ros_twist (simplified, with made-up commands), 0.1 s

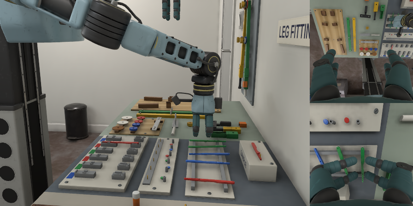R 543 -117 17, -1 0 -100, 0 100 0, 14, tips 19 -15 109, 19 15 109, -19 15 109, -19 -15 109. L 435 126 382, 0 0 -100, 0 -100 0, 112, tips 19 66 131, 19 -66 131, -19 -66 131, -19 66 131. Base. Camera 515 -957 316, -13 97 -23, 99 13 -1

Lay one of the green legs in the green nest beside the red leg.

right_twist: {linear: {x: 0.006, y: 0.007, z: -0.004}, angular: {x: 0.00, y: 0.00, z: 0.00}}
right_gripper: {position: 0.014}
right_thumb: {thumb_x: 0.000, thumb_y: 0.000, thumb_z: 0.000}
right_index: {index_x: 0.000, index_y: 0.000, index_z: 0.000}
right_middle: {middle_x: 0.000, middle_y: 0.000, middle_z: 0.000}
right_ring: {ring_x: 0.000, ring_y: 0.000, ring_z: 0.000}
left_twist: {linear: {x: -0.001, y: 0.004, z: 0.000}, angular: {x: 0.00, y: 0.00, z: 0.00}}
left_gripper: {position: 0.112}
left_thumb: {thumb_x: 0.000, thumb_y: 0.000, thumb_z: 0.000}
left_index: {index_x: 0.000, index_y: 0.000, index_z: 0.000}
left_middle: {middle_x: 0.000, middle_y: 0.000, middle_z: 0.000}
left_ring: {ring_x: 0.000, ring_y: 0.000, ring_z: 0.000}
cmd_vel: {linear: {x: 0.000, y: 0.000}, angular: {z: 0.00}}
